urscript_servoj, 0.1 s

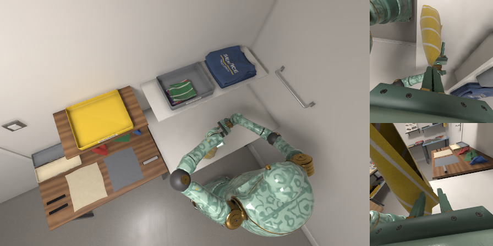R joints 39 25 -46 72 131 -76 -60, 476 -38 1013, -5 93 -37, 100 4 -3, 30. L joints 124 32 -115 115 126 -52 173, 407 26 1231, 12 -47 -87, 99 -4 16, 2. Torso joints 468. Base. Camera 212 473 2344, 31 -25 -92, -49 -87 7
servoj([0.6875, 0.4354, -0.8022, 1.2582, 2.2778, -1.3266, -1.0415]) # right
rq_move(186) # right
servoj([2.1667, 0.5601, -2.0052, 2.0133, 2.2049, -0.9024, 3.0148]) # left
rq_move(251) # left
set_torso([0.468])
set_base([0.000, 0.000, 0.0000])

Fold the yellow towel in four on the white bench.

servoj([0.6868, 0.4060, -0.8094, 1.2431, 2.2527, -1.3070, -1.0469]) # right
servoj([2.1671, 0.5602, -2.0054, 2.0136, 2.2044, -0.9018, 3.0159]) # left
rq_move(248) # left
set_base([0.000, 0.000, 0.0002])
